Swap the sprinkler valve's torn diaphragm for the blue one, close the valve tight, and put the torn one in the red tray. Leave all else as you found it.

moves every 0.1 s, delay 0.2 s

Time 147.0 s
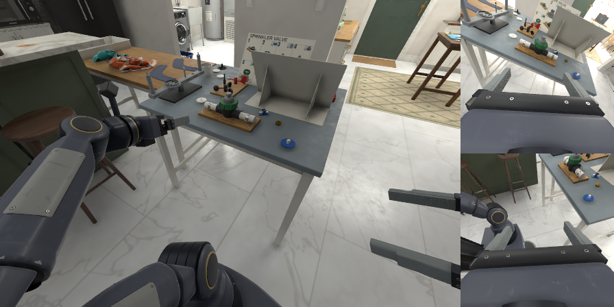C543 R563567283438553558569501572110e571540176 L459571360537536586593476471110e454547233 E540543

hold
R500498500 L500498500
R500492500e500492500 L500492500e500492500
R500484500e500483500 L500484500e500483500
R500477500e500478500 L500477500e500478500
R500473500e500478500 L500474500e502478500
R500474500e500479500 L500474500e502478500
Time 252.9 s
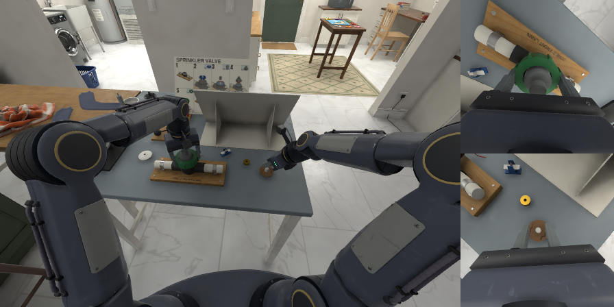C546 R540635366464582544578500563033e575538280 L460631367500600500404500473083e437548296 E494546

L499500497500559500500e484508504
L499500497500559500500
L499500498499559500500
L498500498499558500500
L498499498499559500500
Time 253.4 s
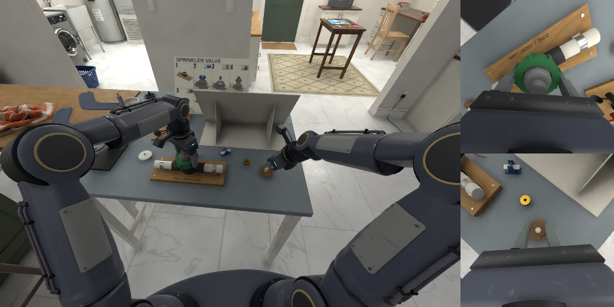C546 R540634366464582544578500563033e575538279 L461631367500600500432499573083e429552297 E494546

L498499498499558500500
L498499498499559500500
L498499499500559500500
L498499499500559500500
L498499499500558500500
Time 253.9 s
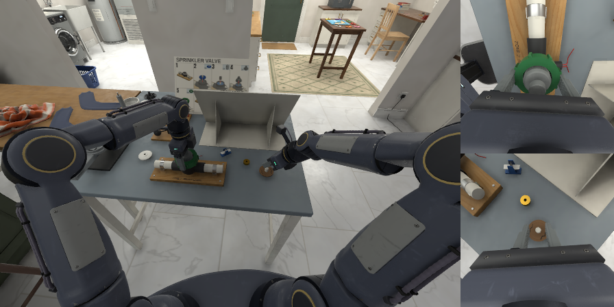C546 R540634366464582544578500563033e575538280 L461631367500600500531500595083e424555299 E494546

L498499500500551500500
L498499500500539501500
L498499500500524501500
L499499500500512500500
hold
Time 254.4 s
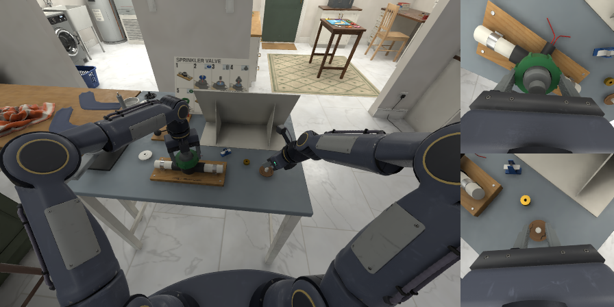C546 R540634366464582544578500563033e575538280 L460631367500600500593500536083e419559301 E494546

hold
L499499500500499501522
hold
hold
hold
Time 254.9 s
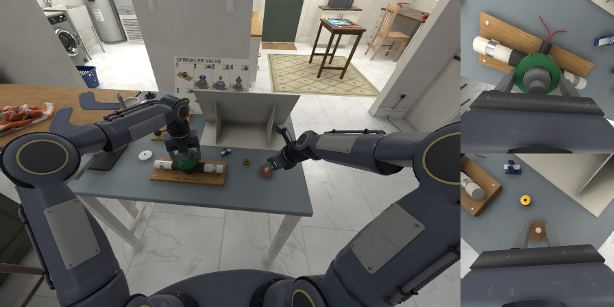C546 R540634366465582544578500563033e575538280 L461631367500600500598500520083e419559301 E494546

hold
hold
L499499499500498500500
L499500499500488500500
L500500499500474500500e502499500
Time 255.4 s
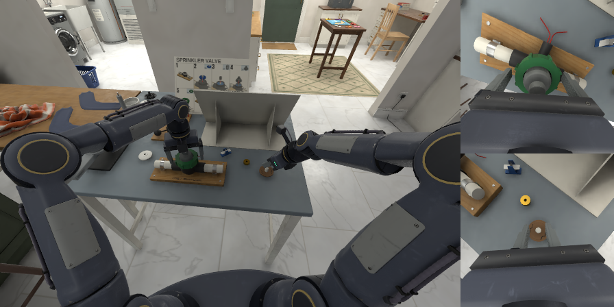C546 R540634366465582544578500563033e575538280 L460631367500600500598500521105e419559301 E494546

L501499499500460500500
L500499499500448500500
L500499499500443500500
L500499499500441500500
L500499499500442500500
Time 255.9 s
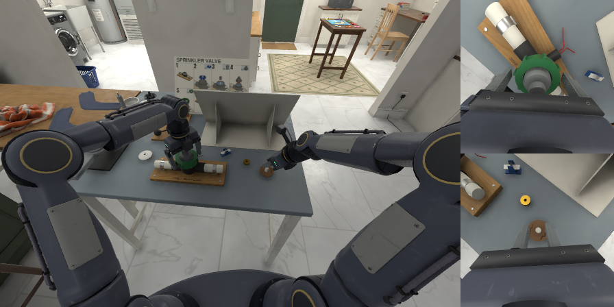C546 R540634366465582544578500563033e575538280 L460631367500600500565500576105e421558300 E494546

L500499499500441500500
L500499499500441500500
L500499499500442500500
L499499499500441500500
L499500499500441500500
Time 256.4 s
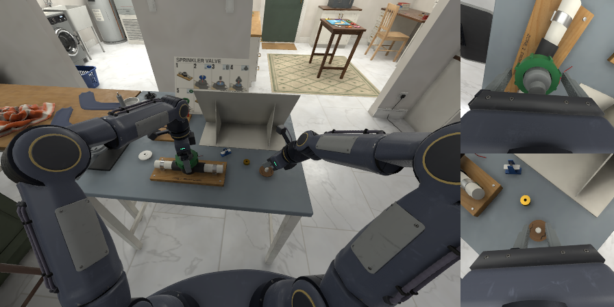C546 R540634366465582544578500563033e575538280 L460631367500600500464500593105e427553298 E494546

L500500499500442500500e509496499
L500499499500442501500
L500499499500441500500
L500499499500442500500
L500499499500441500500
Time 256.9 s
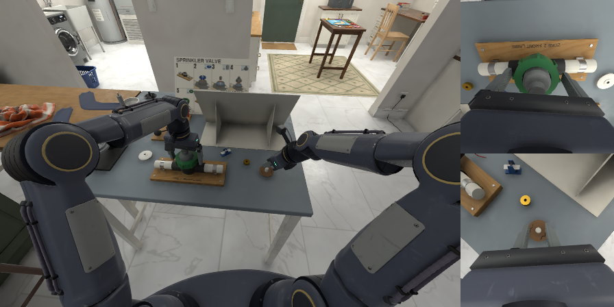C546 R540634366465582544578500563033e575538280 L460631367500600500401500513105e433550297 E494546

L500499499500441500500
L500499499500441500500
L499500499500441500500
L500500499500442500500
L500500499500445500500
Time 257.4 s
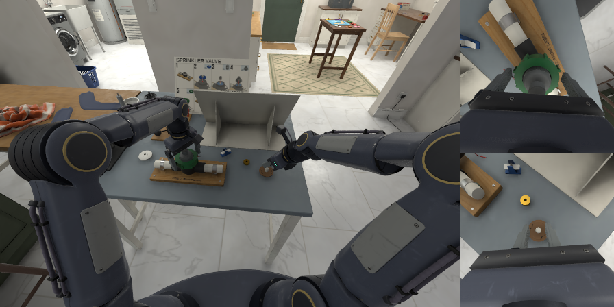C546 R540635366465582544578500563033e575538280 L460631367500600500442500418105e440547295 E494546

L500499499500454500500
L499499499500468500465
L499499499500483501500
hold
hold
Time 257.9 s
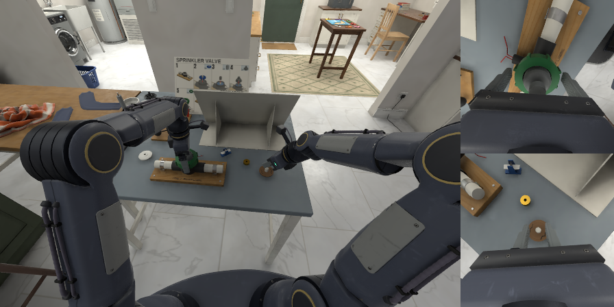C546 R540634366465582544578500563033e575538280 L460631367500600500519500402105e446546294 E494546

hold
hold
L500499499500502499500
L500499499500512499500
L500499499500524500500
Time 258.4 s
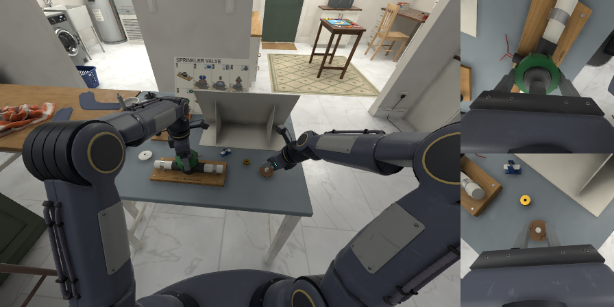C546 R540635366464582544578500563033e575538280 L460631367499600500521500402083e447546294 E494546

L500500499500539500500
L500500499500550500500e484504503
L500500499500555499500
L500500498500558499500
L500500498500558499500
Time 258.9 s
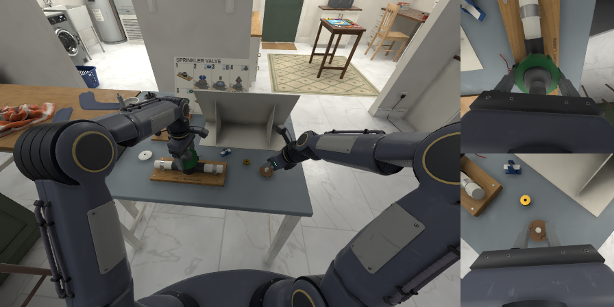C546 R540634366464582544578500563033e575538280 L460631367499600500459500409083e443547295 E494546

L500500498500557499500
L500500498500557499500
L500499498500558500500
L499499498500558500500
L499499498499557500500
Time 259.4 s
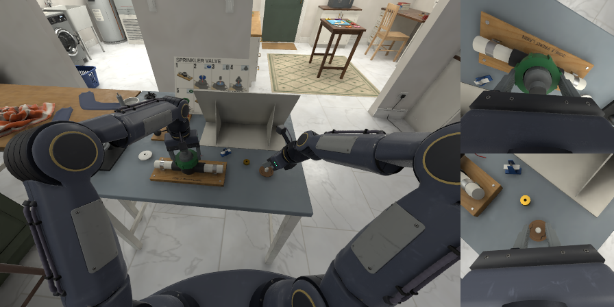C546 R540634366464582544578500563033e575538280 L460631367500600500401500490083e436549296 E494546

L499499498499556500500
L499499498499557500500
L499499498499558500500
L499499498499557500500
L498499498499556500500
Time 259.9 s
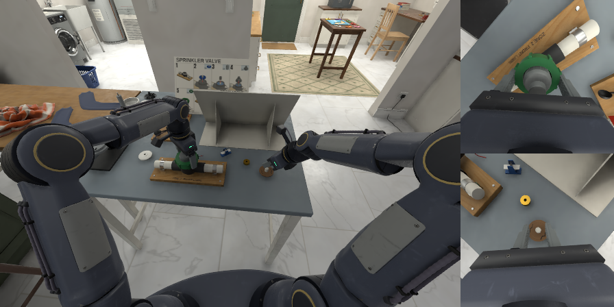C546 R540634366464582544578500563033e575538280 L460631367500600500433500575083e430552297 E494546

L498499498500557500500
L498499499500558500500e487511506
L498499499500555500500
L498499499500548500500
L498499499500541500500
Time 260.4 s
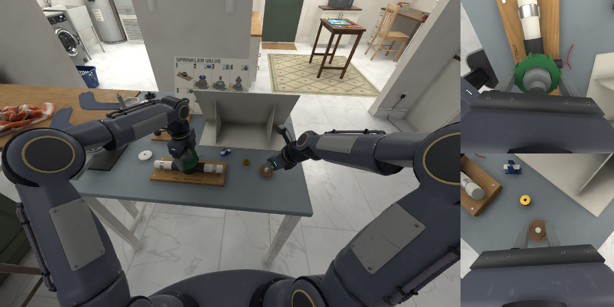C546 R540634366464582544578500563033e575538280 L460631367500600500541500591083e424555299 E494546

L498499499500531500500
L499499499500522500500
L499499499500519500500
L499499499500518500500
L499499499500518500500
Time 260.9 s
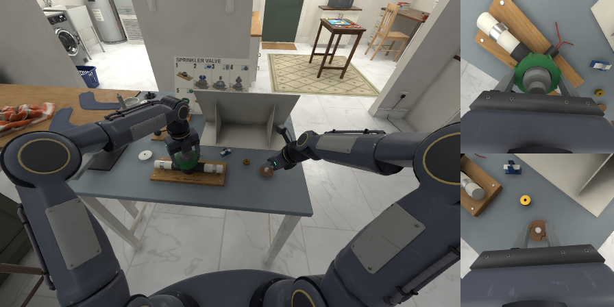C546 R540634366464582544578500563033e575538280 L460632367500600500586500551083e420558301 E494546

L499499499500519500500
L499499499500518500500
L499499499500515500500
L499499498500510500500
hold
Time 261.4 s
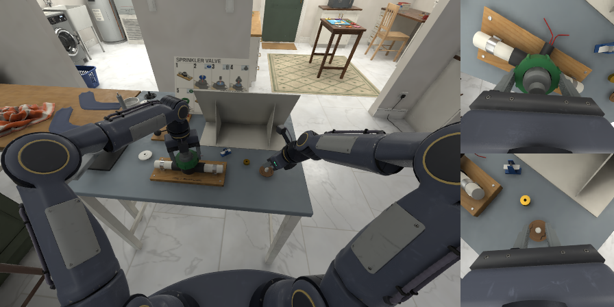C546 R540634366464582544578500563033e575538280 L460631367500600500596500527084e419560301 E494546

hold
L499499499500507500500
L499499499500509500500
L499499499500511500500
L499499499500511500500
hold
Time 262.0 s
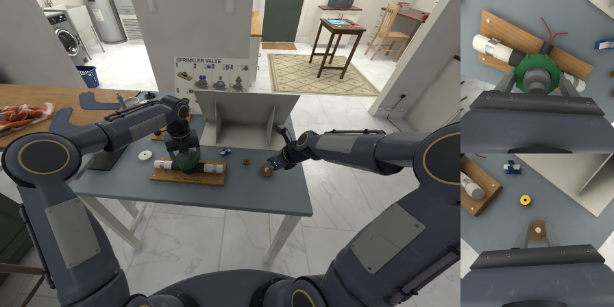C546 R540634366464582544578500563033e575538280 L460631367500600500597500523083e419560301 E494546

hold
L499499499500508500527
hold
hold
hold
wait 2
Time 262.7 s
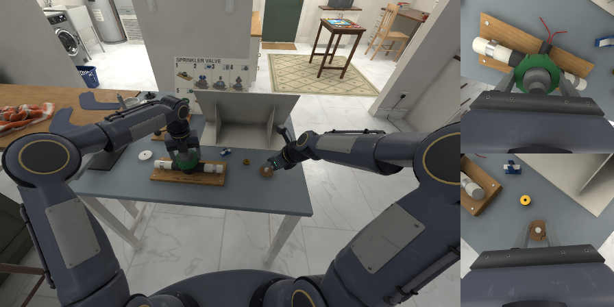C546 R540634366464582544578500563033e575538280 L460631367500600500598500520083e419560302 E494546

hold
hold
R500500499 L500498499
R500505499 L500491499
R500512499 L500482499
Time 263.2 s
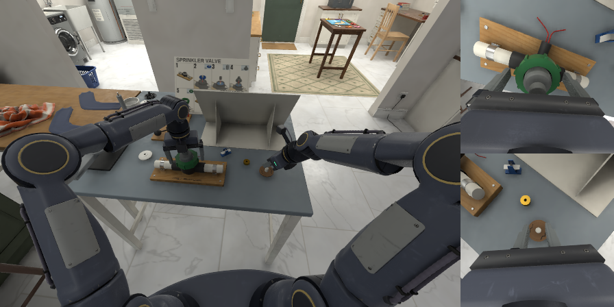C546 R540634366465582544578500563033e575538280 L460631367500600500599500514110e419560302 E494546

R500517499 L500469499
R500519499 L499459497501500500500
R500516499 L494455491503499500500
R500512499 L487459484506497500500
R500505499 L480470478511495500500
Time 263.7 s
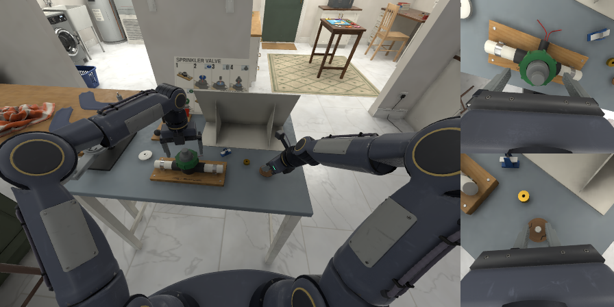C546 R540641366464582544578500563033e576540284 L460620367500600500599500514110e420557299 E494546

L477481474515493500500
L474487470517492501500
L472489468517492501500
L474490469515493500500
L477491473513494500500
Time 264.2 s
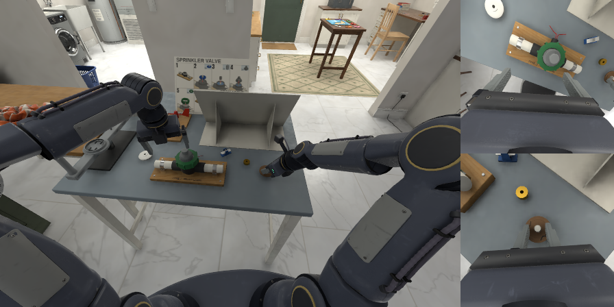C546 R540644366464582544578500563033e576541287 L450605355499598522597496523110e414544273 E494546

L482493479511496500500
L487495486507497501500
L493497493503498500500
L498499497
L500499499500500500500
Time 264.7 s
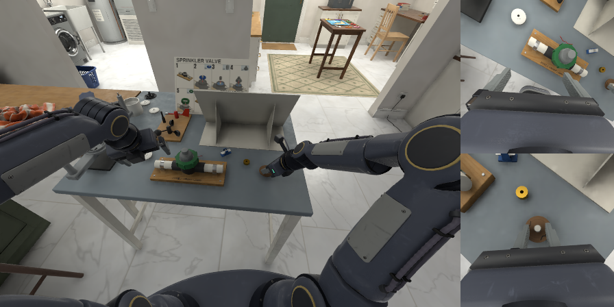C546 R540644366464582544578500563033e576541287 L439601344495590543595491531110e420535245 E494546

L500499499
R500499499500500500467
hold
hold
hold
hold
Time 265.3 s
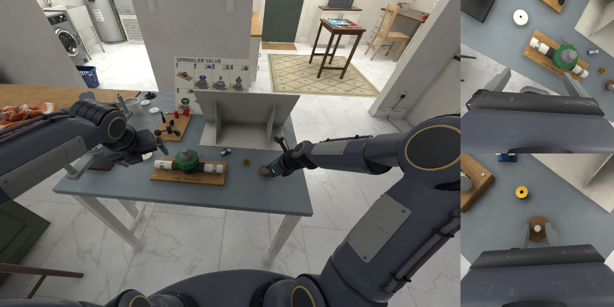C546 R540644366465582544578500563033e576541287 L438601343495590543594490531110e420535243 E494546

hold
R500498499
R500492499
R500483499
R500472497
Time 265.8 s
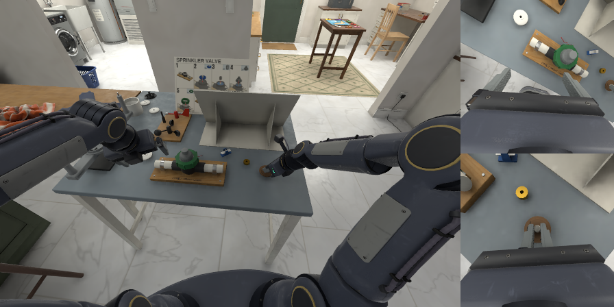C546 R540644366465582544578500563013e576541287 L438601343495590543594490531110e420535243 E494546

R500463494
R500456488
R500452483
R501451480
R501451480
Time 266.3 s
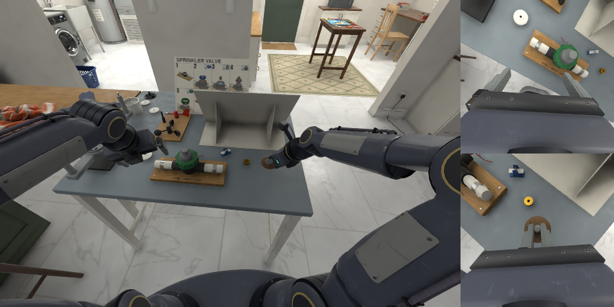C546 R540626363465582544578500563013e575536275 L438601343495590543594490531110e420535243 E494546

R501456481499501500500
R500462484
R500473488
R500481492
R500490496
